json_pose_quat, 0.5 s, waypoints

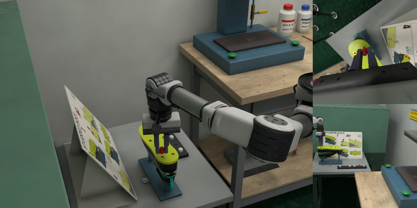R 633 232 979, 0 0 -100, 82 58 0, 15. Base. Camera 125 1052 1717, 46 -72 -51, -85 -52 -3
{"arm": {"position": [0.633, 0.232, 0.979], "rotation": [0.002, 0.459, 0.888, 0.000], "gripper": 0.015}, "base": [0.000, 0.000, 0.000]}

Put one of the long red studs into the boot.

{"arm": {"position": [0.632, 0.230, 0.962], "rotation": [0.003, 0.458, 0.889, 0.000], "gripper": 0.000}}
